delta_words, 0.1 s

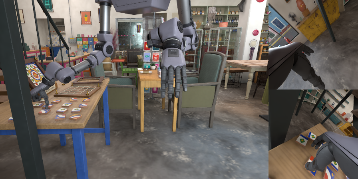R -514 336 859, 0 100 0, -96 0 -26, 57, tips 15 11 124, 24 83 125, 5 83 125, -11 40 66, -27 37 60. L 107 157 562, 0 100 0, 15 0 99, 96, tips 15 12 123, 26 -105 124, 5 -106 125, -16 -106 122, -40 -102 103. Base. Camera 1162, 0 27 96, 100 1 0

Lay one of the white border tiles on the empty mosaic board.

R left 57 up 1 near 27 ccw 6t500500500i500500500m500500500r500500500l500500500 L left 1 near 1 tipaway 0i500500500m500500500 B500500500
